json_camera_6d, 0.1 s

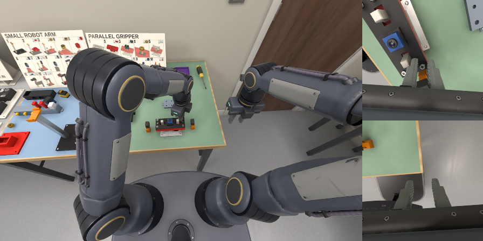R 221 -3 589, 0 52 85, 100 -6 4, 32. L 1 -18 708, 0 53 85, 42 -77 48, 16. Base. Head -4 58. Camera 671, 0 -53 -85
{"right": {"position": [0.221, -0.003, 0.589], "rotation": [-0.074, -0.849, 0.524, 0.997, -0.065, 0.036], "gripper": 0.032}, "left": {"position": [0.001, -0.018, 0.708], "rotation": [-0.910, -0.352, 0.220, 0.415, -0.774, 0.478], "gripper": 0.016}, "base": [0.000, 0.000, 0.000], "head": [-0.071, 1.014]}

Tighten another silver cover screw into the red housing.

{"right": {"position": [0.221, -0.003, 0.589], "rotation": [-0.074, -0.849, 0.524, 0.997, -0.066, 0.035], "gripper": 0.032}, "left": {"position": [0.001, -0.018, 0.708], "rotation": [-0.913, -0.345, 0.215, 0.407, -0.777, 0.481], "gripper": 0.016}, "base": [0.000, 0.000, 0.000], "head": [-0.072, 1.013]}
